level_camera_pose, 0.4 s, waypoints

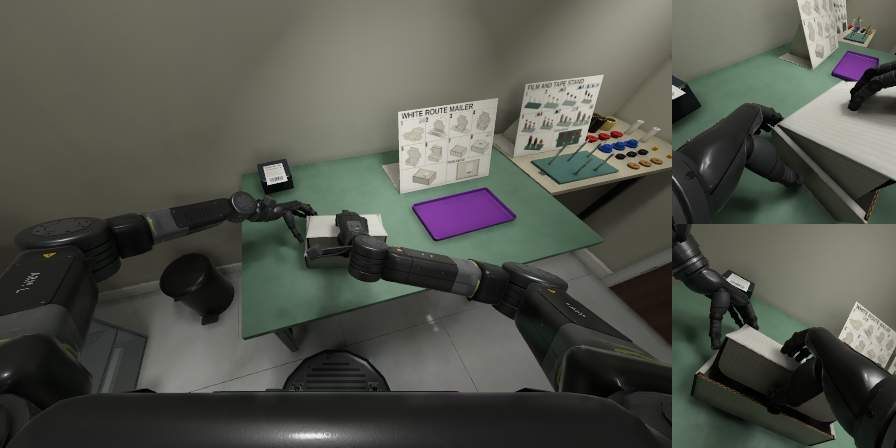R 14 530 372, -15 94 31, -4 -32 95, 62, tips 15 9 125, 21 84 125, 4 87 125, -12 85 121, -28 82 109. L -92 585 446, 59 77 -26, -40 0 -92, 89, tips 15 5 125, 21 -98 126, 4 -99 125, -13 -99 121, -27 -96 107. Base. Head 0 52. Camera 645, 0 79 62, 100 0 0
R503632343485594531496468595062t500500500i500500500m500500500r500500500l500500500 L477646361559577474460500408089t500500500i500500500m500500500r500500500l500500500 B500500500 E500500

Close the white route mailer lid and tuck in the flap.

R504634343485594531496468595047t500505500i500497500m499496500r500498500 L477646361559577474460500408088m500501500l499497498 E501500
